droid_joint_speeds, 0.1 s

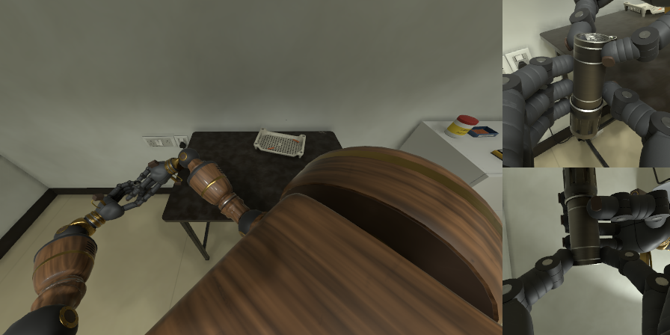R joints 27 -2 79 54 -67 -152, 715 -44 125, 51 76 -40, -84 54 -3, 20, tips 0 -20 144, 23 82 144, 0 18 146, -23 82 144. L joints 48 -3 24 87 -73 -28, 725 -25 85, 23 -97 -10, -96 -21 -18, 23, tips 0 22 145, 23 -18 146, 0 -18 146, -23 -19 146. Torso joints 683. Camera 106 -56 671, 47 -48 -74, -71 -70 0

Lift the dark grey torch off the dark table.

[0.00, 0.00, 0.00, 0.00, 0.00, 0.00, 0.96, 0.000, -0.035, 0.028, 0.000, 0.000, 0.000, 0.000, 0.051, 0.055, 0.000, 0.000, 0.000, 0.00, 0.00, 0.00, 0.00, 0.00, 0.00, 0.95, 0.000, 0.000, 0.000, 0.000, 0.000, 0.000, 0.000, 0.000, 0.000, 0.000, 0.000, 0.000, 0.000]
